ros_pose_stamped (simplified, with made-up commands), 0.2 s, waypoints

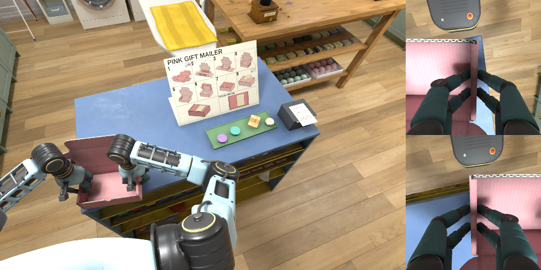R 401 -81 848, 0 0 -100, 12 99 1, 7, tips 18 -11 131, 19 12 131, -19 12 131, -19 -11 131. L 424 118 847, 0 0 -100, 12 99 0, 4, tips 19 11 131, 19 -9 131, -19 -9 131, -19 11 131. Base. Camera 26 -212 1627, 53 -17 -83, -27 -96 2
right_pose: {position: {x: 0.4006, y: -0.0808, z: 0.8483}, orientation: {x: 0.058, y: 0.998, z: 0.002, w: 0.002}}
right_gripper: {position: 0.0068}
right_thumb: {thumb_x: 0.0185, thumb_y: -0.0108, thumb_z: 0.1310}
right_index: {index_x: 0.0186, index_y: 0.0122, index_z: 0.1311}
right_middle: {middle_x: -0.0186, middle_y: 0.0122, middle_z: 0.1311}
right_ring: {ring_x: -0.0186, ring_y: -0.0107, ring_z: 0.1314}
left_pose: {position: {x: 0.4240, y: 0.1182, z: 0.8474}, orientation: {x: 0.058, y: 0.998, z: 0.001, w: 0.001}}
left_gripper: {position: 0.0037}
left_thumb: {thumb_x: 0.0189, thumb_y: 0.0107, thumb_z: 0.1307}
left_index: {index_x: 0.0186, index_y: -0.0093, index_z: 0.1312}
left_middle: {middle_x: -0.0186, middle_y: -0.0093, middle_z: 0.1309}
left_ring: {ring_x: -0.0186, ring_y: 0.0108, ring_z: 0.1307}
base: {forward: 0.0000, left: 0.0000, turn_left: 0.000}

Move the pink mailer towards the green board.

right_pose: {position: {x: 0.4005, y: -0.0807, z: 0.8479}, orientation: {x: 0.058, y: 0.998, z: 0.003, w: 0.002}}
right_gripper: {position: 0.0000}
right_thumb: {thumb_x: 0.0185, thumb_y: 0.0032, thumb_z: 0.1240}
right_index: {index_x: 0.0186, index_y: -0.0091, index_z: 0.1202}
right_middle: {middle_x: -0.0186, middle_y: -0.0091, middle_z: 0.1203}
right_ring: {ring_x: -0.0186, ring_y: 0.0124, ring_z: 0.1189}
left_pose: {position: {x: 0.4243, y: 0.1188, z: 0.8470}, orientation: {x: 0.058, y: 0.998, z: 0.002, w: 0.001}}
left_gripper: {position: 0.0000}
left_thumb: {thumb_x: 0.0188, thumb_y: -0.0045, thumb_z: 0.1232}
left_index: {index_x: 0.0186, index_y: 0.0131, index_z: 0.1186}
left_middle: {middle_x: -0.0186, middle_y: 0.0129, middle_z: 0.1191}
left_ring: {ring_x: -0.0186, ring_y: -0.0104, ring_z: 0.1193}
base: {forward: 0.0005, left: 0.0007, turn_left: 0.000}
